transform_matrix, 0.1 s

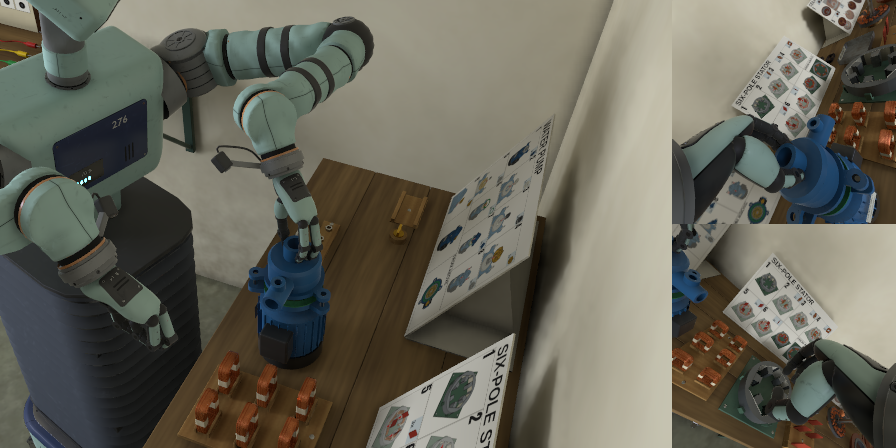R 478 -239 265, 0 -1 -100, 99 14 0, 11, tips 14 23 91, 14 56 91, 6 36 62. L 493 35 232, 4 -6 -100, -98 21 -6, 27, tips 14 -19 104, 20 -58 105, 6 -58 106. Base. Camera 932 -545 938, -40 63 -67, 80 59 8
right matrix: -0.137 0.991 -0.004 0.478 0.991 0.137 -0.007 -0.239 -0.006 -0.005 -1.000 0.265; gripper: 0.011; thumb: 0.014 0.023 0.091; index: 0.014 0.056 0.091; middle: 0.006 0.036 0.062
left matrix: -0.216 -0.975 0.043 0.493 -0.975 0.213 -0.064 0.035 0.054 -0.056 -0.997 0.232; gripper: 0.027; thumb: 0.014 -0.019 0.104; index: 0.020 -0.058 0.105; middle: 0.006 -0.058 0.106
base: 0.000 0.000 0.000

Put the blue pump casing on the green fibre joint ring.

right matrix: -0.137 0.991 -0.003 0.478 0.991 0.137 -0.007 -0.239 -0.007 -0.004 -1.000 0.265; thumb: 0.013 0.022 0.091; index: 0.014 0.056 0.092; middle: 0.006 0.036 0.063
left matrix: -0.217 -0.975 0.045 0.493 -0.975 0.214 -0.065 0.034 0.054 -0.058 -0.997 0.229; gripper: 0.012; thumb: 0.015 -0.046 0.094; index: 0.018 -0.044 0.101; middle: 0.004 -0.044 0.100
